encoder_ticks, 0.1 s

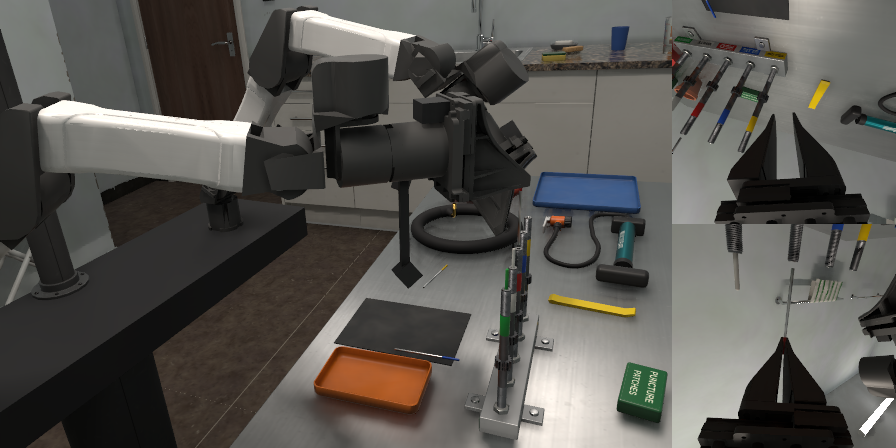R joints 32 53 49 -11 82 0, 661 107 250, 77 64 -4, -64 77 0, 2. L joints 1 38 67 38 78 17, 606 248 131, 60 -21 -77, -10 94 -33, 20. Camera 773 -459 449, -47 79 -39, 87 48 -8
2416,2656,2608,1928,2985,2044,2,2054,2477,2809,2476,2939,2242,20

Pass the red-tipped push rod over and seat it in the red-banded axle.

2416,2663,2604,1929,2987,2044,0,2054,2477,2809,2476,2939,2242,20
